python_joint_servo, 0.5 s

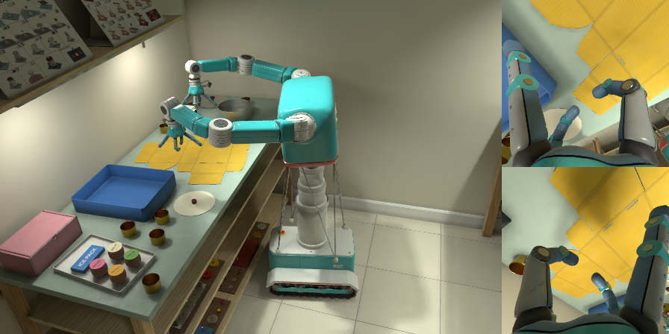R joints 100 43 -75 57 105 -94 -55, 599 -194 171, -1 12 -99, -2 99 12, 30, tips 0 -22 111, 96 0 109, 0 22 111, -96 0 109. L joints 94 45 -67 62 -82 96 -50, 591 207 153, -1 -12 -99, 2 -99 12, 30, tips 0 22 111, 94 0 110, 0 -21 111, -97 0 108. Torso joints 336. Base. Camera -28 1883 1084, 15 -84 -52, -99 -13 -8
right.servo_j([1.743, 0.744, -1.310, 0.988, 1.837, -1.639, -0.963])
right.gripper.move(0.030)
right.move_thumb(0.000, -0.022, 0.111)
right.move_index(0.096, 0.000, 0.109)
right.move_middle(0.000, 0.022, 0.111)
right.move_ring(-0.096, 0.000, 0.109)
left.servo_j([1.633, 0.778, -1.163, 1.087, -1.427, 1.677, -0.874])
left.gripper.move(0.030)
left.move_thumb(0.000, 0.022, 0.111)
left.move_index(0.094, 0.000, 0.110)
left.move_middle(0.000, -0.021, 0.111)
left.move_ring(-0.097, 0.000, 0.108)
torso.move(0.336)
base.move(0.000, 0.000, 0.000)

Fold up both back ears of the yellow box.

right.servo_j([1.594, 0.735, -1.316, 1.022, 1.762, -1.511, -0.985])
right.move_middle(0.000, 0.021, 0.111)
left.servo_j([1.544, 0.677, -1.203, 1.055, -1.488, 1.549, -0.859])
left.move_index(0.097, 0.000, 0.108)
left.move_middle(0.000, -0.022, 0.111)
left.move_ring(-0.096, 0.000, 0.108)
base.move(0.001, 0.000, 0.002)
